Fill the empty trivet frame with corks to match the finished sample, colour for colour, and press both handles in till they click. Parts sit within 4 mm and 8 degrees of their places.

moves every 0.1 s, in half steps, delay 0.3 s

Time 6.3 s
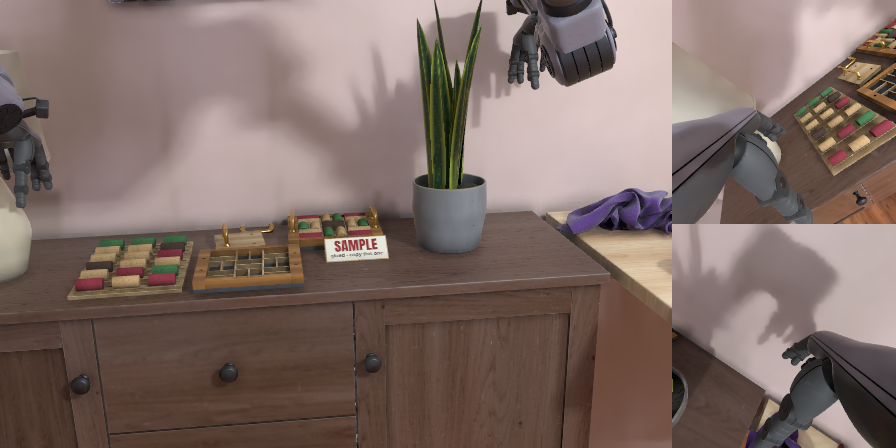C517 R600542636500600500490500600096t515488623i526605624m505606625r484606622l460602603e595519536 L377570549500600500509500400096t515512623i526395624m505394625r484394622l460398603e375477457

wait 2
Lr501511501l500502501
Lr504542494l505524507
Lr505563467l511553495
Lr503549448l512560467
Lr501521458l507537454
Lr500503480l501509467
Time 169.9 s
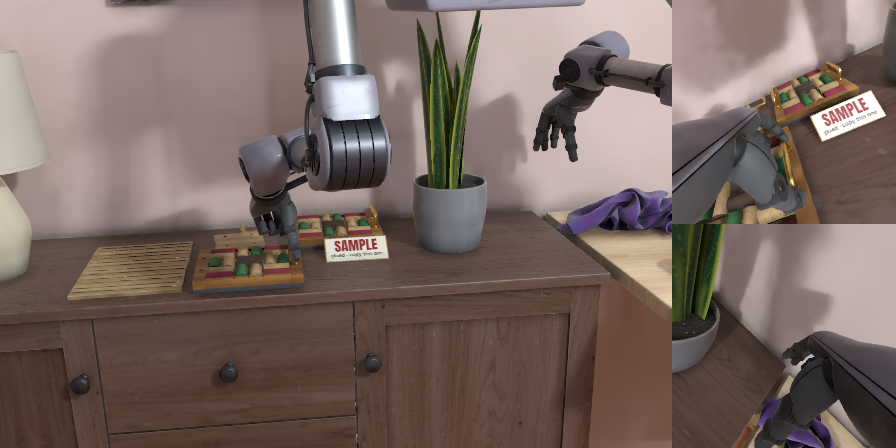C517 R614575621499600500471500596096t515488623i526605624m505606625r484606622l460602603e657531525 L481608582521598505520500402045t515494624i524411626m505456569r489459561l473462555e508545484

L500474500t500498500i500502500
L499446502502502501500t500501500i500499500
L496424515503508505500
L491420529508518512500t500505500i501495500m500500502r500501502l500500502
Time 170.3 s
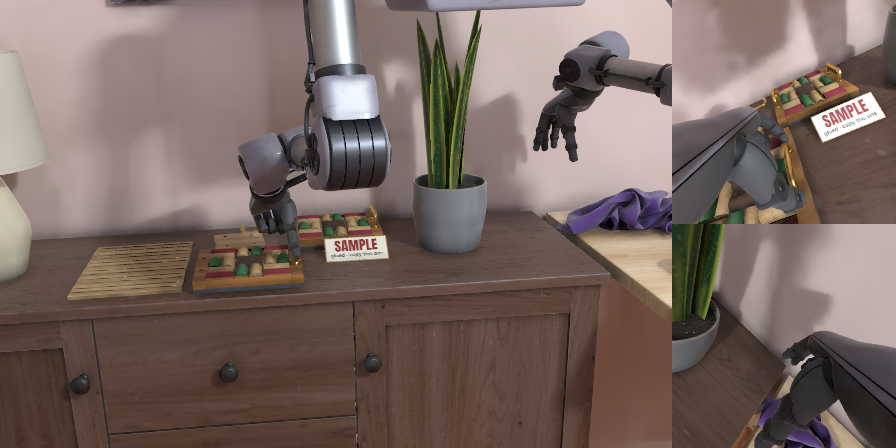C517 R614575621499600500471500596096t515488623i526605624m505606625r484606622l460602603e657531525 L481608582521598505520501402045t515494624i524412626m505456569r488459561l473462555e508545484

L487432547516530518500t500507500i501495500m500500504r500501503l500501503
L482452556519538524500m500500504r500501504l500501503
L480470561521542528500m500500503l500501502
L479480566521542528500r500500502
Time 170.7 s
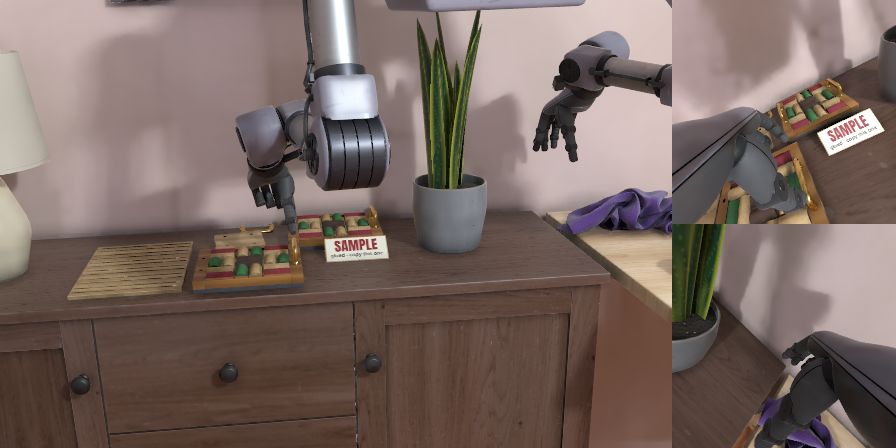C517 R614575621499600500471500596096t515488623i526605624m505606625r484606622l460602603e657531525 L480594585516598507514504401047t515495624i524410626m505456569r489459561l473462555e508545484

L479488569522542526500t500501500m500500501l500500501
L477494572522544526500
L475502573522542526500
L474506575522542526500
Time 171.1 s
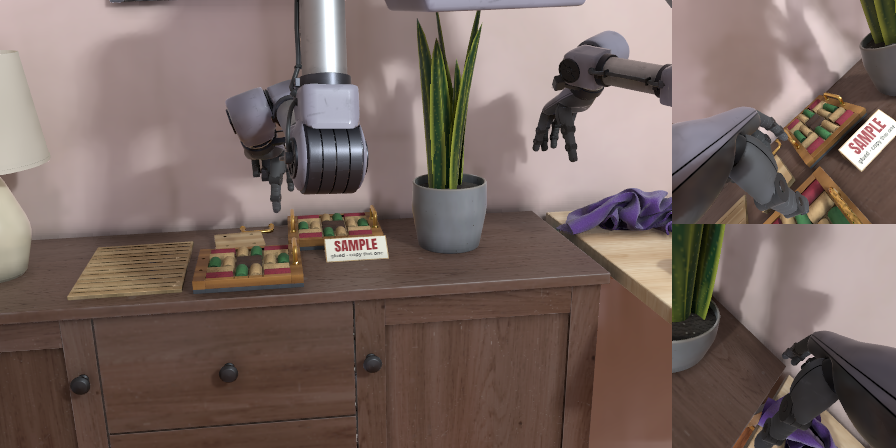C517 R614575621499600500471500596096t515488623i526605624m505606625r484606622l460602603e657531525 L476587598501598518483518403054t515501624i525407626m505457573r489460565l473463559e500548492

L473514576522542529500
L473522576521542528500
L475530573522542526500
L475536570522542526500
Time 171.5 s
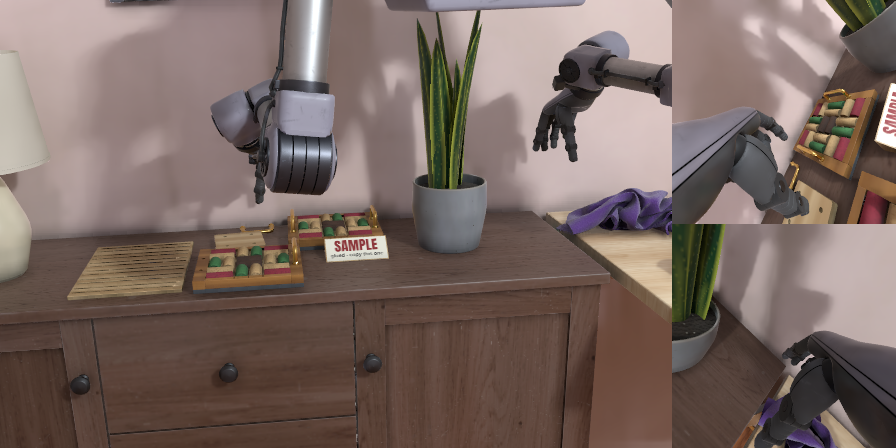C517 R614575621499600500471500596096t515488623i526605624m505606625r484606622l460602603e657531525 L470587613490594534450525417055t515501624i525407626m505457574r489460566l473463559e490550503

L473546566521542528500
L475554565521542528500
L477566562519538524500
L479574556516532521500
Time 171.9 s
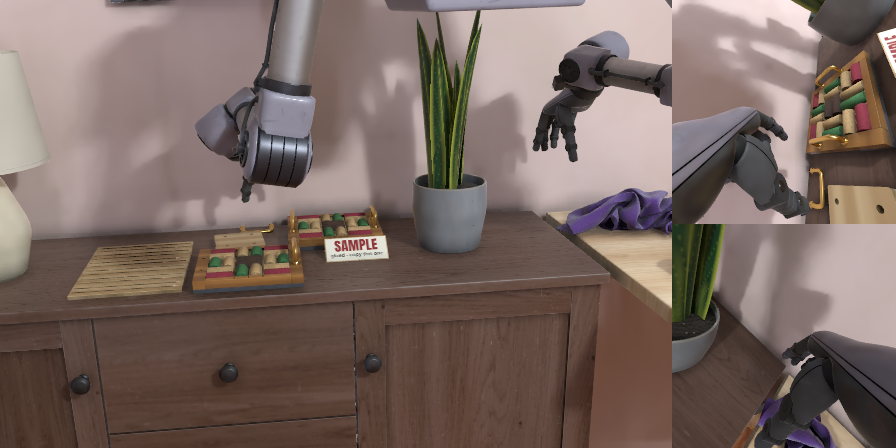C517 R614575621499600500471500596096t515488623i526605624m505606625r484606622l460602603e657531525 L464592630485584552423523440055t515501624i525407626m505457574r489460566l473463559e481550518

L485566542513524516500
L491550526508516512500
L495528509
L499510502500502503500
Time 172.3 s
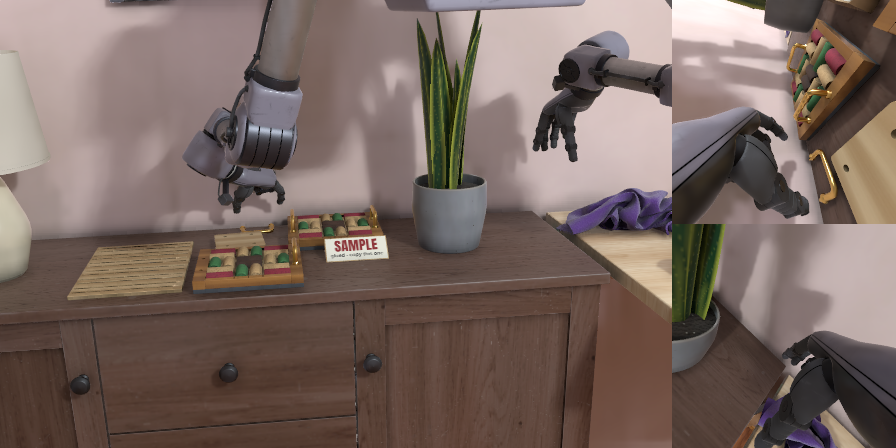C517 R614575621499600500471500596096t515488623i526605624m505606625r484606622l460602603e657531524 L459605643487574566407515466055t515501624i525407626m505457574r489460566l473463559e475547536

hold
L500500500
L500502500
L500510500
